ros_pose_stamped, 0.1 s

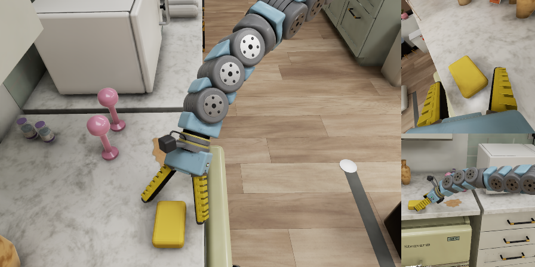R 872 -408 878, 76 -20 -63, -25 -97 0, 92. Base. Camera 1117 -304 1394, -66 -11 -74, -15 99 -2
pose: {position: {x: 0.8722, y: -0.4080, z: 0.8775}, orientation: {x: 0.894, y: -0.117, z: 0.430, w: 0.054}}
gripper: {position: 0.0919}
base: {forward: 0.0000, left: 0.0000, turn_left: 0.000}

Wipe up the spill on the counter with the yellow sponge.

pose: {position: {x: 0.8731, y: -0.4083, z: 0.8735}, orientation: {x: 0.894, y: -0.117, z: 0.429, w: 0.055}}
base: {forward: -0.0002, left: -0.0001, turn_left: 0.000}
